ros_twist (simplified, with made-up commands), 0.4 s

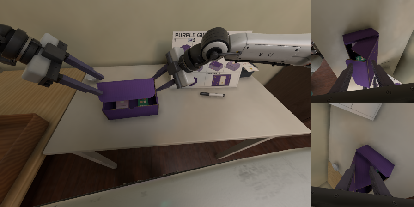R 500 -89 920, 41 49 -77, -82 -17 -55, 46. L 471 136 978, 17 -54 -83, 97 -5 24, 60. Base. Camera 144 -14 1235, 61 -12 -78, -19 -98 0

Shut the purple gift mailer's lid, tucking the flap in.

right_twist: {linear: {x: 0.000, y: 0.000, z: 0.000}, angular: {x: 0.00, y: 0.00, z: 0.00}}
right_gripper: {position: 0.046}
left_twist: {linear: {x: 0.033, y: -0.049, z: -0.064}, angular: {x: 0.00, y: 0.00, z: 0.00}}
left_gripper: {position: 0.060}
cmd_vel: {linear: {x: 0.000, y: 0.000}, angular: {z: 0.000}}
